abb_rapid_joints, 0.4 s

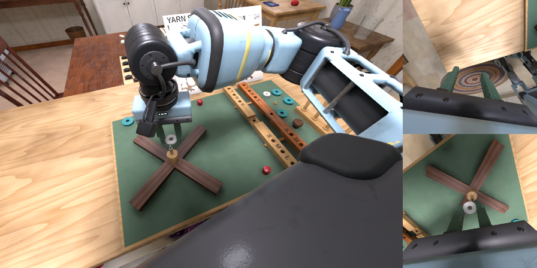R joints 119 30 -82 112 -88 97 104, 449 -99 939, 0 -1 -100, 39 92 0, 28. L joints 137 71 -86 118 105 -105 10, 416 355 1025, 0 0 -100, -63 -77 0, 50. Torso joints 373. Base. Head -30 51. Camera 192 -37 1269, 54 -32 -78, -51 -86 0
T_ROB_R: MoveAbsJ [119.2,30.5,-82.2,111.5,-87.6,97.5,104.1], vmax, fine, tool0;
T_ROB_R: g_MoveTo 28.1;
T_ROB_L: MoveAbsJ [137.0,71.0,-86.4,117.8,104.7,-105.0,9.6], vmax, fine, tool0;
T_ROB_L: g_MoveTo 50.4;
Set_torso [373.2];
Set_base [0.0,0.0,0.0];
Set_head [-30.3,51.3];

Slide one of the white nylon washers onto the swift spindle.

T_ROB_R: MoveAbsJ [118.0,29.5,-83.0,111.4,-89.3,96.2,104.8], vmax, fine, tool0;
T_ROB_R: g_MoveTo 23.3;
Set_base [-0.1,-0.1,0.0];
